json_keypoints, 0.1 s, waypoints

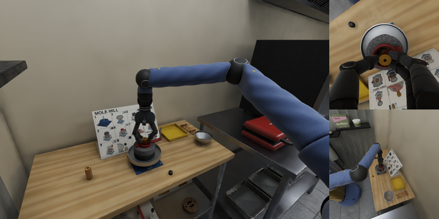R 830 -17 167, 1 -1 -100, 51 86 0, 23, tips 0 -24 176, 15 21 177, -15 22 178. Base. Camera 147 287 666, 78 -49 -39, -51 -86 5
{"arm": {"points": [828.8, -15.9, 286.5, 818.8, -34.9, 166.5, 840.6, 1.8, 166.5], "thumb": [0.0, -23.7, 176.2], "index": [15.2, 21.1, 177.2], "middle": [-15.2, 21.8, 177.7]}, "base": [0.0, 0.0, 0.000]}

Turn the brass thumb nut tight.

{"arm": {"points": [826.9, -14.6, 288.5, 819.3, -26.4, 168.5, 836.6, -4.6, 168.5], "thumb": [0.0, -10.2, 171.0], "index": [15.2, 12.3, 174.3], "middle": [-15.2, 10.2, 173.9]}}
